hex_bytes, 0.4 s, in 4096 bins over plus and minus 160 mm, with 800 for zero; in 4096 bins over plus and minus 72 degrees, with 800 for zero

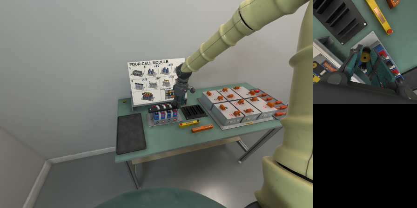R 151 504 596, -1 100 0, -66 -1 -75, 22. Base. Camera 627, 0 65 76, 100 0 0

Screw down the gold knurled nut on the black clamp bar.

8008008008018017FCB47800800800
